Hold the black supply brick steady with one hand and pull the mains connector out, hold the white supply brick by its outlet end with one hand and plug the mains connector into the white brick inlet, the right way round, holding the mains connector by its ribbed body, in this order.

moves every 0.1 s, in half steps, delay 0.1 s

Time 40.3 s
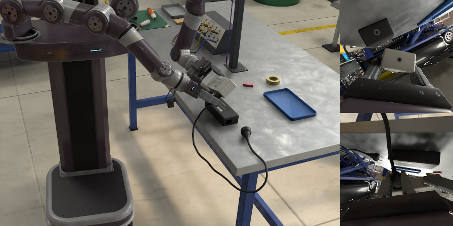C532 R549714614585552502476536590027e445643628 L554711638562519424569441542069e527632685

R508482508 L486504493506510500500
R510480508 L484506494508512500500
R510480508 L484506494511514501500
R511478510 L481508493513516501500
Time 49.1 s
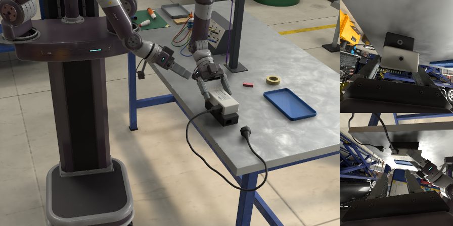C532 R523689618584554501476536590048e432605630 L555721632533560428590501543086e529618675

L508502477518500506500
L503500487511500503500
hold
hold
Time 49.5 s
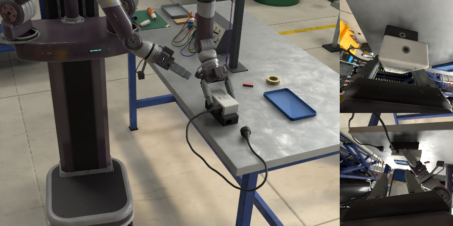C532 R523689618584554501476535590048e432605630 L557722627530570436590500543086e528614666

L498496501500500500460
L498496501500500500460
L498498501500502500460
L498498501500502500490
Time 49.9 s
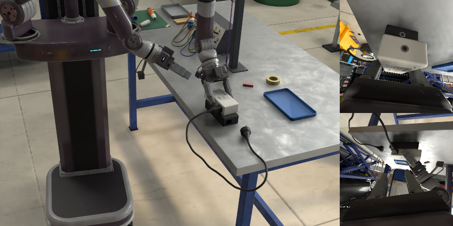C532 R523689618584554501476535590048e432605630 L557722627530571436590500543069e528613666

L498498501500500500490
L498498501500500500490
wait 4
L500486500
L506476500
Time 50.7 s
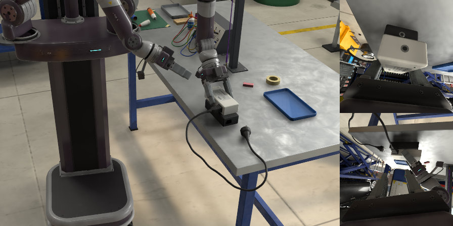C532 R523689618584554501476535590048e432605630 L557722627530571436591500542069e528613666

L534474497
R496498501 L559482495
L577488494498502499500
L583492492499502498500
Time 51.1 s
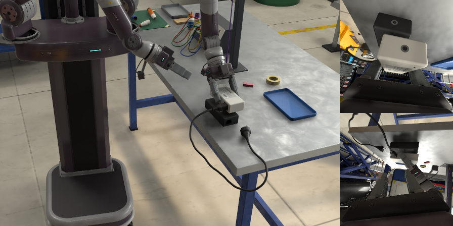C532 R523689618584554501476535590048e432605630 L566719626529571436591500542069e530612666

L587496491499502498500
L583500492
L563516496
L545532498499500498500
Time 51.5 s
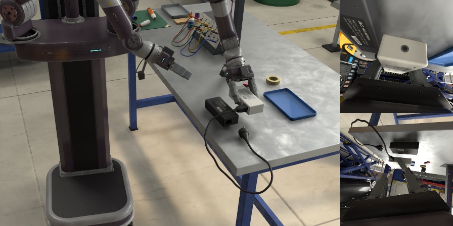C532 R523689618584554501476535590048e432605630 L582719624528571436592500540069e533617665

L521544501
L507546502
L497534503
L496518501
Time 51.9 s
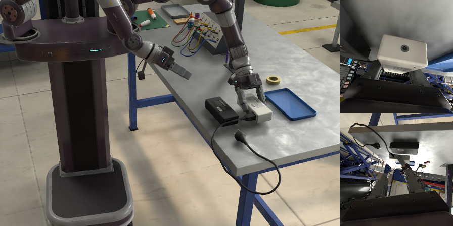C532 R523689618584554501476535590048e432605630 L589729624528571435592500540069e537628665

hold
L496498501
hold
hold
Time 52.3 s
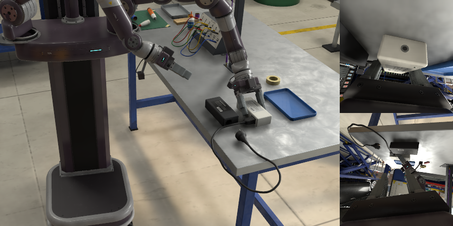C532 R523689618584554501476535590048e432605630 L589731624528571435592500540069e537631665

hold
L497498503500500500500
L496500501500500500519
hold
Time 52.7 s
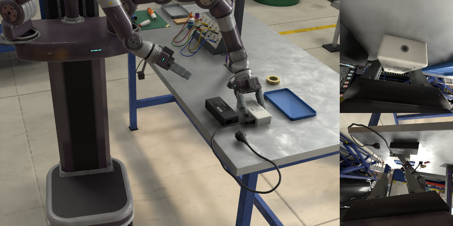C532 R523689618584554501476535590048e432605630 L589731624528571435592500540069e537631665

L496502501
hold
hold
L498496501
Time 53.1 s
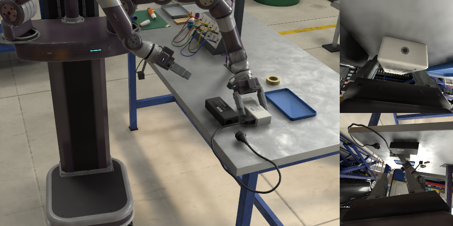C532 R523689618584554501476535590048e432605630 L589732624528571435592500540088e537631665

hold
L497488503
L497474505
L496454507
L494434510
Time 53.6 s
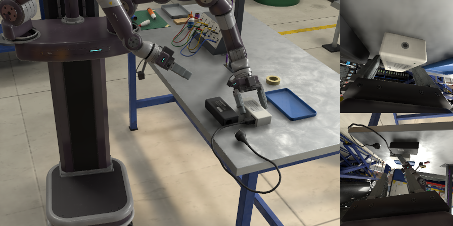C532 R523689618584554501476535590048e432605630 L589729624528571435592500540088e537629665

L491420513
L492414515
L492410515
L493414514
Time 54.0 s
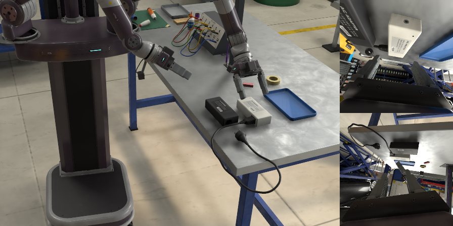C532 R523689618584554501476535590048e432605630 L587710627529571435591499540088e532612667

L494432510
L496454507
L497476505
hold
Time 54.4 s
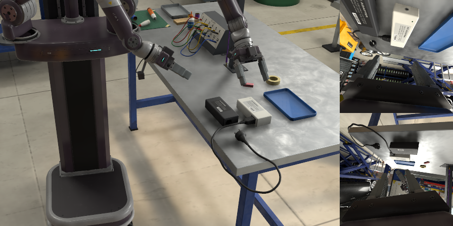C532 R523689618584554501476535590048e432605630 L586700629529571435592500540088e528604669

hold
L496498501
hold
hold
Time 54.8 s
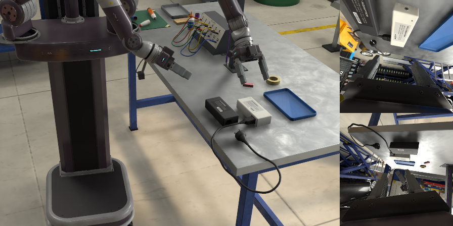C532 R523689618584554501476535590048e432605630 L586700629528571435592500540088e528604669

hold
hold
hold
hold
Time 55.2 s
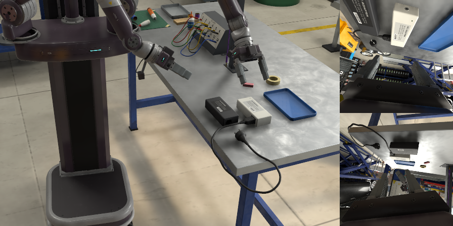C532 R523689618584554501476535590048e432605630 L586700629528571435592500540088e528604669

hold
hold
hold
hold
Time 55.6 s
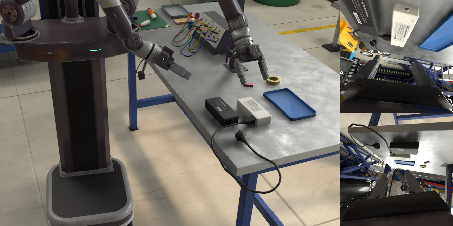C532 R523689618584554501476535590048e432605630 L586700629528571435592500540088e528604669

done
